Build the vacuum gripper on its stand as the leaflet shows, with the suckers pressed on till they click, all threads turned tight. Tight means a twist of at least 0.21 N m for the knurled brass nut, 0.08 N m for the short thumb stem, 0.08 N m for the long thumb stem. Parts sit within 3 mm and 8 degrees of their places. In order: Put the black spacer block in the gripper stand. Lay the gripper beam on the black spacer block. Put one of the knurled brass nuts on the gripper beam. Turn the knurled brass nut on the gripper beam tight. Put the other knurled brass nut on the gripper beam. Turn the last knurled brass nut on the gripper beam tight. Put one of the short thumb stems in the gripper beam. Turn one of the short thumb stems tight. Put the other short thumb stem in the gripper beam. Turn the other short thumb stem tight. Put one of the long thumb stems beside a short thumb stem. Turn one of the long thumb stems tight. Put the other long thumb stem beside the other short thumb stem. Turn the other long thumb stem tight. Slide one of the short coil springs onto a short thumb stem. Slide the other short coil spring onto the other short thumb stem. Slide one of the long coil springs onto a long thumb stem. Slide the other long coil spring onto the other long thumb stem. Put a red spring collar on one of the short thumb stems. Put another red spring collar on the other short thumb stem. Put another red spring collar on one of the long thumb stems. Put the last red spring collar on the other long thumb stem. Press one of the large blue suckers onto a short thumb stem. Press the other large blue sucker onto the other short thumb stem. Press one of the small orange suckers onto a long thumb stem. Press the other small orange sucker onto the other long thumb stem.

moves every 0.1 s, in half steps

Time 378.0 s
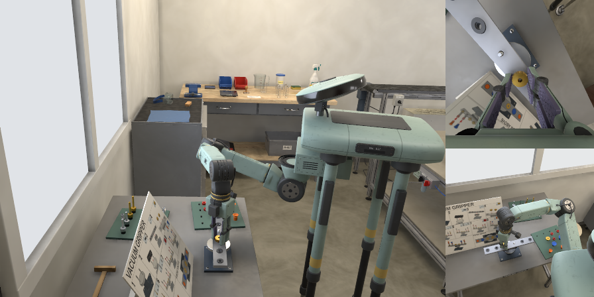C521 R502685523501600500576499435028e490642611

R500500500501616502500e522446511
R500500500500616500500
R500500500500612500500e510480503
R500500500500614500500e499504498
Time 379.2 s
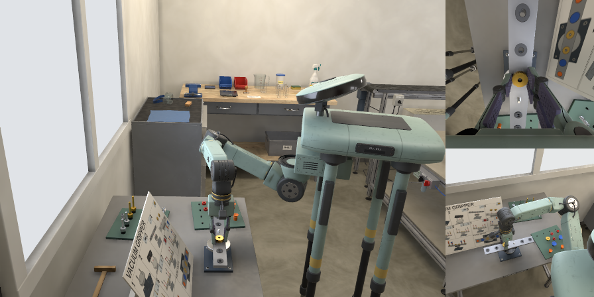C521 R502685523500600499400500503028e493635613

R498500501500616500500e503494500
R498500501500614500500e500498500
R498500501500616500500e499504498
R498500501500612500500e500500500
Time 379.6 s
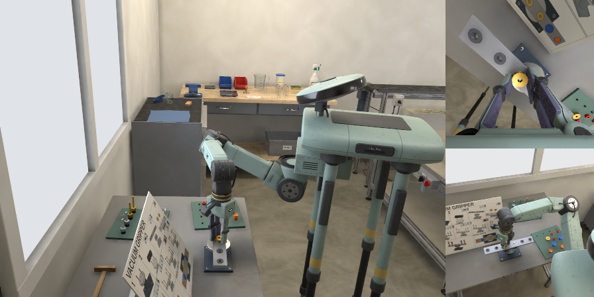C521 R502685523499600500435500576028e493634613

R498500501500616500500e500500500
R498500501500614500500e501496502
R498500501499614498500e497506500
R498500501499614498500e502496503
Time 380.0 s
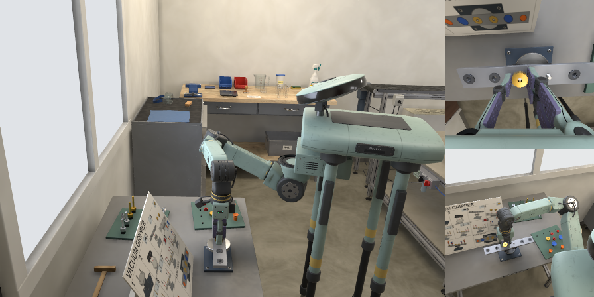C521 R502685523500600500511500599028e493634612

R498500501500614500500e498502501
R498500501500614500500e504492502
R498500501500606500500
R498500501500568500500
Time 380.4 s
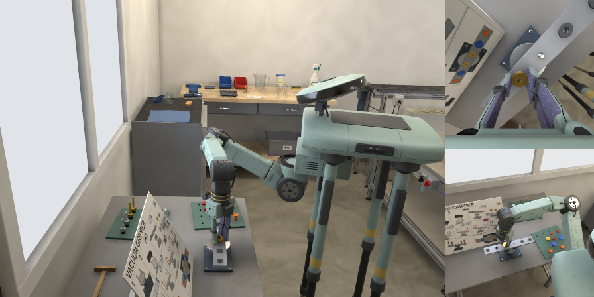C521 R502685523500600500577500564028e494632613

hold
hold
R500500500500500500500
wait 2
R500500500500494500510
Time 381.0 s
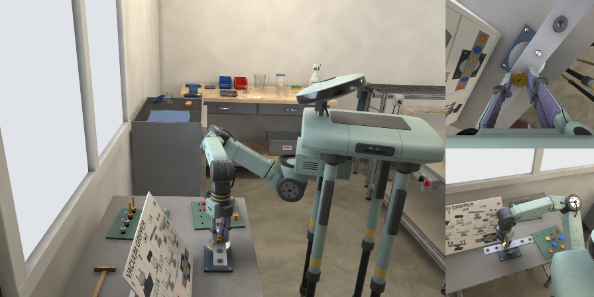C521 R502685523500600500580500560028e495630613

R500500500500480500508
R500500500500444500500e485530497
R501498502500408500500
R500500500500388500500
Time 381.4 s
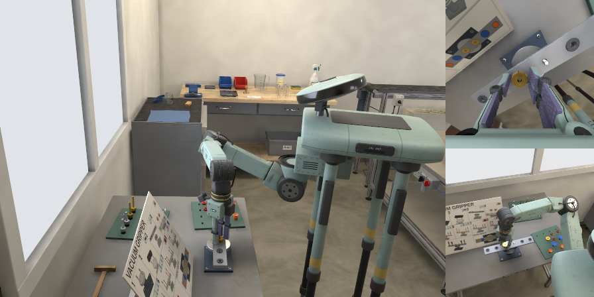C521 R502685523500600500552500585036e493635612

R500500500500388500500e480550491
R500500500500384500500
R500502500500386500500e493518495
R500500500500386500500
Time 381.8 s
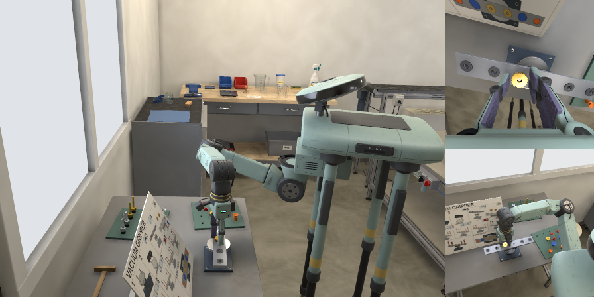C521 R501685523500600500464500593036e490643611

R500500500501386502500e502492503
R500500500500388500500e501498502
R500500500500386500500e504490505
R500500500500386500500
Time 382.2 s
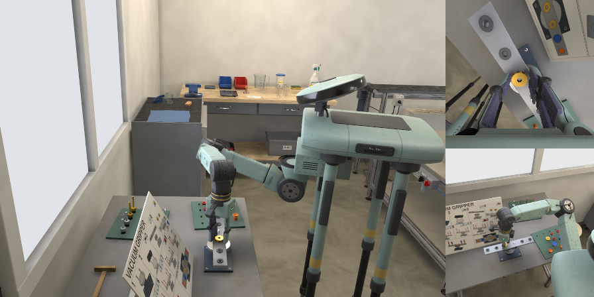C521 R501685523500600500407500537036e490643611

R500500500500386500500e501496502
R500500500500386500500e498504501
R500500500500386500500e502492503
R500500500500386500500
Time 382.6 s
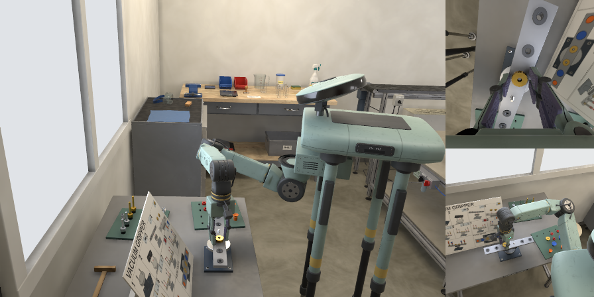C521 R502685523500600500410500457036e490643611

R500500500500386500500e500502500
R500500500500386500500e498506501
R500500500500384500500e501496502
R500500500500384500500e500500500
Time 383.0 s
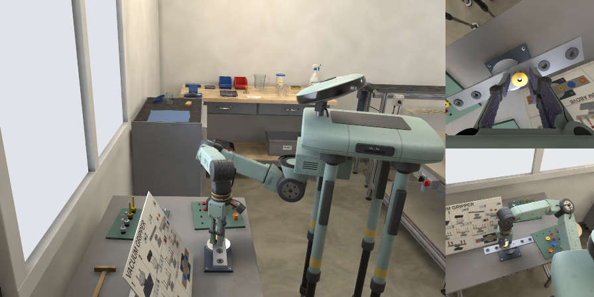C521 R502685523500600500471500404036e489644611

R500500500500386500500e501496502
R500500500500388500500e500500500
R500500500500388500500e502496499
R500500500500384500500e500500500
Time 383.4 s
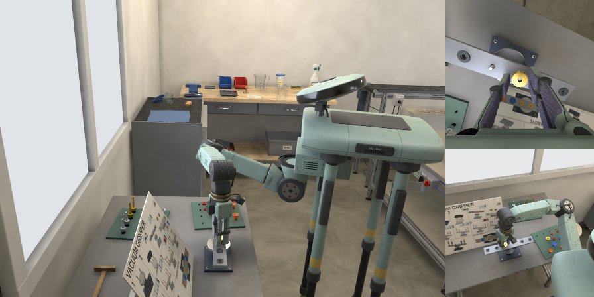C521 R502685523501600500550500413036e490643611

R500500500500384500500e502496499
R500500500500388500500e499502498
R500500500501394502464
R500500500500436500500
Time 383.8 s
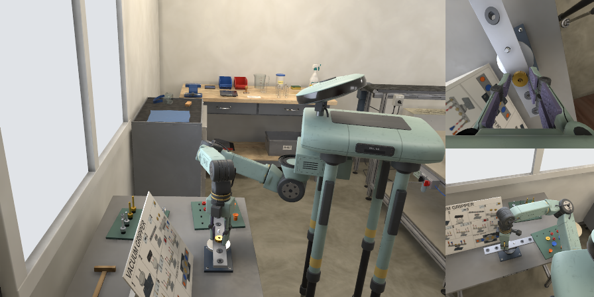C521 R502685523500600500596500471032e489644610

R500502500500490500500
R500500500500550500500
R500500500500592500500
R500500500500612500500e520450512
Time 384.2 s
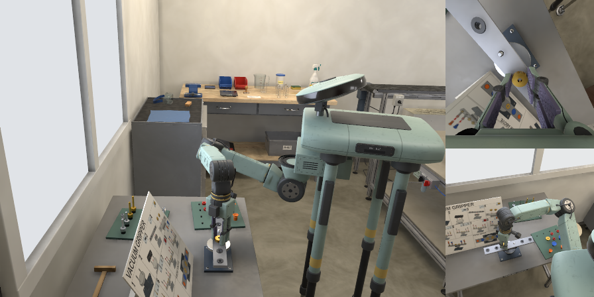C521 R502685523501600500576500435028e490642611

R500500500500616500500
R498500501500614500500e513470507
R498500501500614500500e507484502
R498500501500614500500e503496500
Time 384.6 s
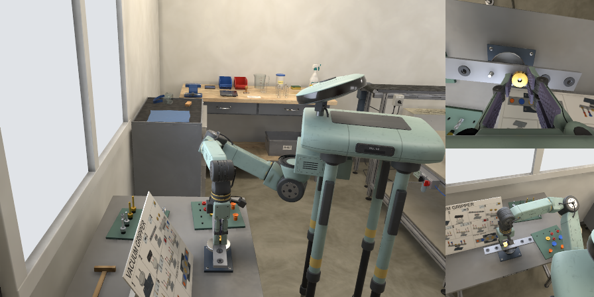C521 R502685523501600500505500400028e493635613

R498500501500616500500e503494500
R498500501500616500500e498506497
R498500501500614500500e502496499
R498500501500612500500e499504498
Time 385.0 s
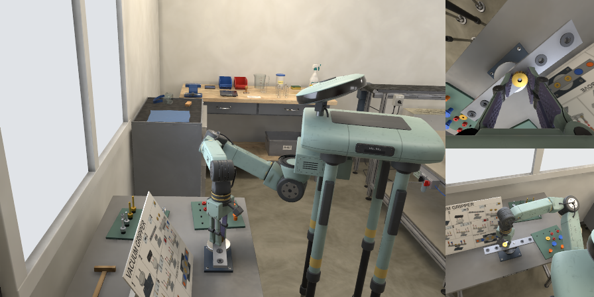C521 R502685523500600499430500429028e493635613

R498500501500616500500e502498499
R498500501500616500500e499502498
R498500501500614500500e502496499
R498500501502612499500e500498497
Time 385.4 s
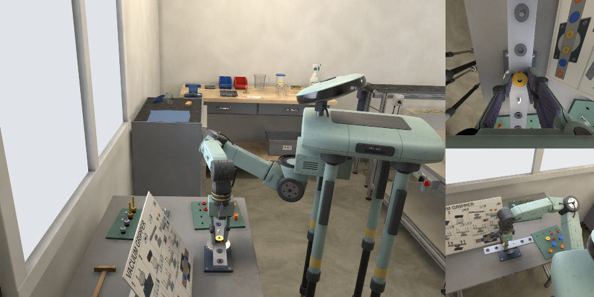C521 R502685523500600499400500494028e493635613

R498500501502614499500e498504497
R498500501500616500500e500500500
R498500501500616500500e500500500
R498500501500614500500e503496500
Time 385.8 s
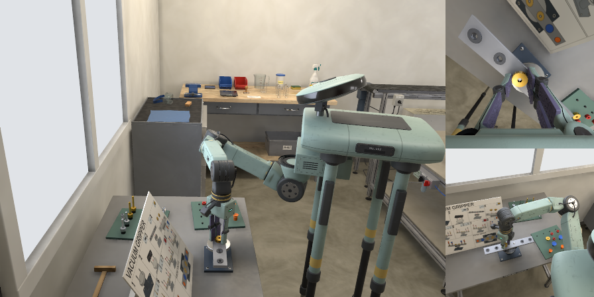C521 R502685523500600500434500575028e493635613

R498500501500616500500e497506500
R498500501500616500500e502496499
R498500501500614500500e499502498
R498500501500612500500e503494500
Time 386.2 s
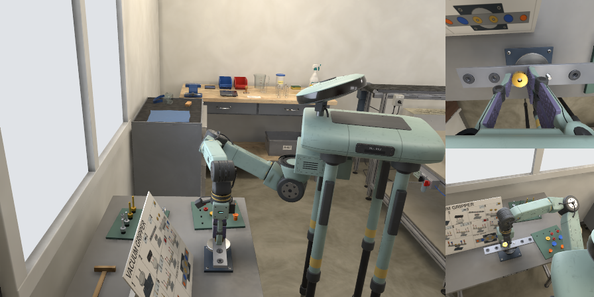C521 R502685523500600500500500600028e493635612

R498500501500614500500e500500500
R498500501500614500500e504490502
R498500501500608500500
R500500500500568500500
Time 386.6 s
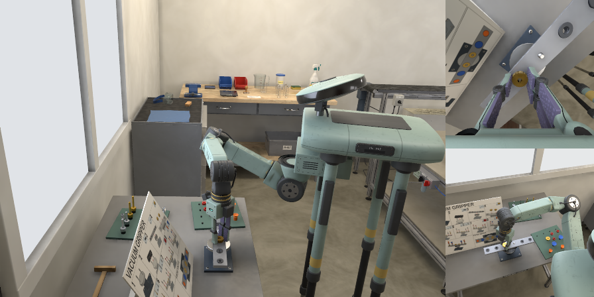C521 R502685523500600500577500564028e494632613

R500500500500526500500
R498500501500504500500
hold
R500500500500500500510
R500500500500494500508
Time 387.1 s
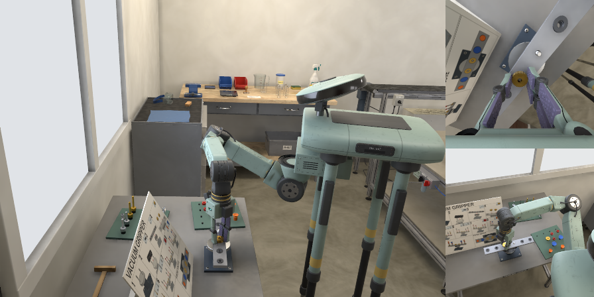C521 R502685523500600500580500560029e495630613

R500500500500480500500
R500500500500446500500e488528497
R500500500500412500500
R500500500500394500500
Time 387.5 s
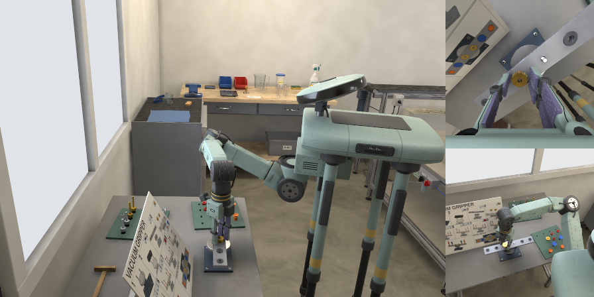C521 R502685523500600500553500584036e493635612

R500500500500392500500e480548491
R502500499500388500500
R500502500500392500500e491522492
R500500500500388500500e496508498
